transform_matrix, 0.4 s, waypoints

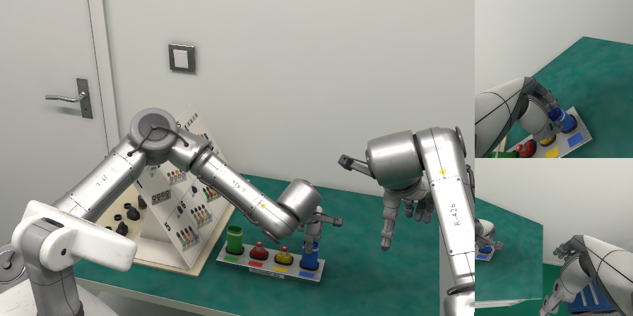R 622 -251 318, 0 0 -100, 100 0 0, 104, tips 9 -10 133, 25 112 135, 7 113 135, -11 113 131. L 709 -1 84, 0 0 -100, -90 -43 0, 20, tips 15 -31 133, 26 -67 135, 6 -67 135, -11 -47 60. Base. Camera -204 -595 959, 64 59 -50, 68 -73 0
right matrix: 0.000 1.000 -0.001 0.622 1.000 0.000 0.000 -0.251 0.000 -0.001 -1.000 0.318; gripper: 0.104; thumb: 0.009 -0.010 0.133; index: 0.025 0.112 0.135; middle: 0.007 0.113 0.135; ring: -0.011 0.113 0.131
left matrix: 0.426 -0.905 0.004 0.709 -0.905 -0.426 0.000 -0.001 0.002 -0.004 -1.000 0.084; gripper: 0.020; thumb: 0.015 -0.031 0.133; index: 0.026 -0.067 0.135; middle: 0.006 -0.067 0.135; ring: -0.011 -0.047 0.060
base: 0.000 0.000 0.000

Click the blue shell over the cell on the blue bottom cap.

right matrix: 0.000 1.000 -0.001 0.623 1.000 0.000 -0.001 -0.251 -0.001 -0.001 -1.000 0.317
left matrix: 0.427 -0.904 -0.004 0.709 -0.904 -0.427 0.003 -0.001 -0.005 0.002 -1.000 0.088; gripper: 0.006; thumb: 0.018 -0.060 0.123; index: 0.023 -0.052 0.130; middle: 0.006 -0.054 0.129; ring: -0.011 -0.046 0.061
